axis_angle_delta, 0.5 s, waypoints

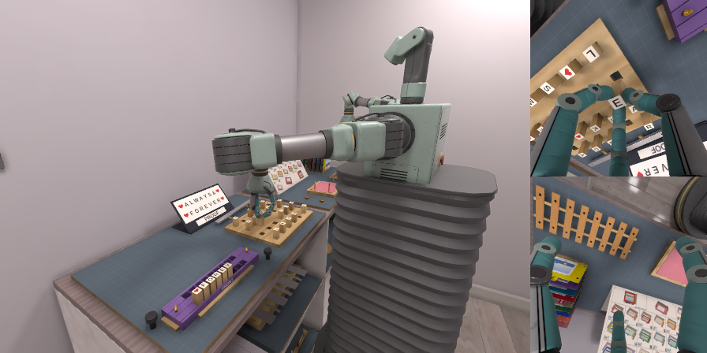R 471 -643 279, 0 0 -100, 0 100 0, 142, tips 0 -82 147, 71 41 147, -71 41 147. L 411 263 114, 0 0 -100, -6 100 0, 15, tips 0 14 146, 15 -8 147, -14 -7 147. Base. Camera -131 872 492, 62 -73 -28, -77 -64 -2

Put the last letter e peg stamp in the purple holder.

right position: 0.0 0.0 0.0; thumb: 0.0 0.0 0.0; index: 0.0 0.0 0.0; middle: 0.0 0.0 0.0
left position: -2.3 6.0 3.0; rotation: 0.01 0.01 -1.00 49.5; gripper: 0.0; thumb: 0.0 -0.4 -0.2; index: -0.9 0.4 -0.4; middle: 1.0 0.4 -0.5
base: 0.0 0.0 0.0
